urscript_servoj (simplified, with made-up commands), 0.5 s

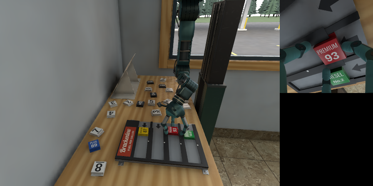R joints -90 -1 102 -35 -74 -116, 138 354 36, -1 12 -99, -86 -50 -6, 68, tips 0 -42 153, 36 21 152, -37 21 152. Torso joints 812. Base. Camera 227 975 573, 12 -88 -47, -99 -13 -1
servoj([-1.5772, -0.0220, 1.7859, -0.6108, -1.2998, -2.0301])
rq_move(137)
set_thumb([0.000, -0.042, 0.153])
set_index([0.036, 0.021, 0.152])
set_middle([-0.037, 0.021, 0.152])
set_torso([0.812])
set_base([0.000, 0.000, 0.0000])

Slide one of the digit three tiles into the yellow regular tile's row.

servoj([-1.5777, 0.0388, 1.7178, -0.6132, -1.2937, -2.0251])
set_thumb([0.000, -0.043, 0.153])
set_index([0.037, 0.021, 0.152])
set_middle([-0.037, 0.022, 0.152])
set_base([0.000, 0.000, -0.0001])
